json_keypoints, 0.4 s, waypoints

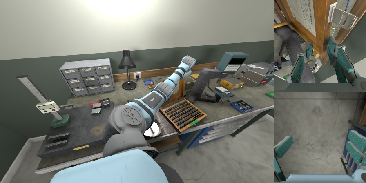R 553 -211 1077, 0 0 -100, 0 100 0, 120. L 545 625 1156, 42 52 -74, -21 85 48, 36. Camera 41 84 1529, 19 75 -63, 97 -25 0
{"right": {"points": [552.8, -210.8, 1196.8, 552.6, -281.0, 1076.9, 552.6, -141.0, 1076.7]}, "left": {"points": [494.5, 562.8, 1244.7, 539.4, 649.2, 1169.1, 551.2, 601.0, 1142.1]}}

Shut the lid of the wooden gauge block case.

{"right": {"points": [553.1, -212.0, 1196.3, 553.0, -282.0, 1076.4, 553.0, -142.1, 1076.3]}, "left": {"points": [516.5, 477.7, 1248.1, 560.4, 568.2, 1176.8, 571.5, 522.1, 1147.1]}}
